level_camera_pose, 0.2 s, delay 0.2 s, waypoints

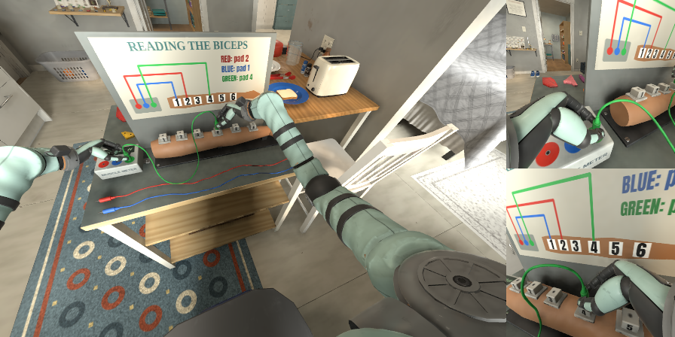R -94 372 500, -70 66 -26, -34 1 94, 4, tips 13 28 104, 14 53 107, 6 38 53. L -374 426 372, 73 65 20, 26 0 -96, 5, tips 15 -28 104, 14 -52 105, 5 -38 52. Base. Camera 491, 7 77 63, 100 -8 0
R477593375430566474466501594004t500500500i500500500m500500500 L407607343573565520526500404005t500500500i500500500m500500500 B500500500

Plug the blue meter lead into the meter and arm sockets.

R476593375430566474466501594016t499491500i499506499m500500507 L407607343574565520526500403016t498508501i499493500m500501508
